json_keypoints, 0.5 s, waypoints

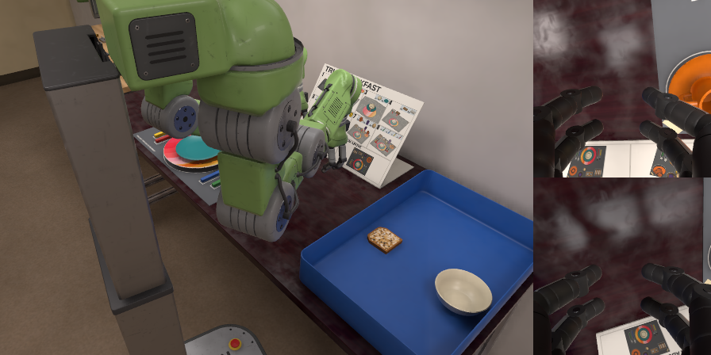R 475 138 149, 0 17 -98, 0 98 17, 36, tips 18 -26 146, 18 26 147, -18 26 146, -18 -26 147. L 474 301 149, 0 -17 -99, 0 99 -17, 36, tips 18 26 147, 18 -26 147, -18 -26 146, -18 26 147. Base. Camera -129 -650 823, 37 71 -60, 89 -47 0
{"right": {"points": [474.7, 116.9, 267.3, 475.0, 110.0, 144.3, 474.9, 165.5, 154.1], "thumb": [18.4, -26.1, 146.5], "index": [18.4, 26.3, 146.7], "middle": [-18.4, 26.2, 146.2], "ring": [-18.4, -26.1, 146.6]}, "left": {"points": [473.6, 321.1, 267.3, 473.4, 328.2, 144.3, 473.6, 272.8, 153.9], "thumb": [18.4, 25.9, 146.7], "index": [18.4, -26.3, 146.7], "middle": [-18.4, -26.4, 146.3], "ring": [-18.4, 26.0, 146.5]}, "base": [0.0, 0.0, 0.000]}

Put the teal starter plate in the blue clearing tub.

{"right": {"points": [475.3, 117.8, 267.0, 475.6, 110.4, 143.9, 475.5, 166.6, 153.7], "index": [18.4, 26.3, 146.8], "middle": [-18.4, 26.8, 146.8], "ring": [-18.4, -26.1, 146.7]}, "left": {"points": [474.1, 322.0, 266.8, 473.9, 328.6, 143.8, 474.1, 274.0, 153.4], "thumb": [18.4, 26.4, 146.7], "index": [18.4, -26.2, 146.7], "middle": [-18.4, -26.7, 146.7], "ring": [-18.4, 26.4, 146.6]}, "base": [-70.9, 121.3, 0.090]}
